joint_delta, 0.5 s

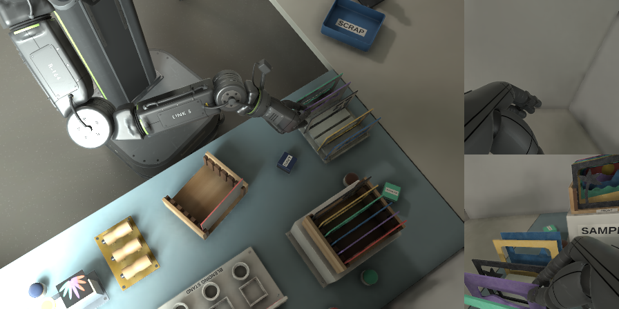R joints 47 19 -62 90 19 -47 103, 602 68 99, 18 77 -61, 96 -26 -4, 0, tips 13 33 105, 14 46 106, 6 36 62, -8 34 56, -18 32 50. L joints -15 132 32 134 -124 74 -6, 512 261 414, 83 -24 -50, -29 -96 -2, 81, tips 13 10 103, 18 -89 104, 3 -89 105, -11 -90 102, -24 -88 86. Torso joints 710. Base. Camera 789 -379 1030, -24 26 -94, 75 66 -1

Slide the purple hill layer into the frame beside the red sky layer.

R536526546582541425534500t500508498i501492498m500500496r500500497l501500498 L500500500500500500501500 B500500500
